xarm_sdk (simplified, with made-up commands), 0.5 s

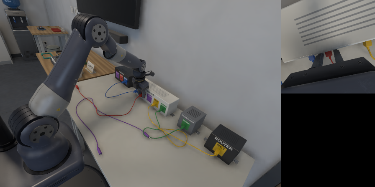R 625 87 49, 24 0 -97, -1 -100 -1, 34. Base. Camera 95 -448 550, 58 60 -55, 76 -65 10
arm.set_servo_cartesian([625.1, 87.4, 49.0, -179.7, -13.8, -0.8])
arm.set_gripper_position(262)
base.move(0.0, 0.0, 0.0)

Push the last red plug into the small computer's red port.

arm.set_servo_cartesian([561.4, 107.4, 86.1, -180.4, -13.9, 4.4])
arm.set_gripper_position(285)
base.move(-0.5, 0.0, 0.0)
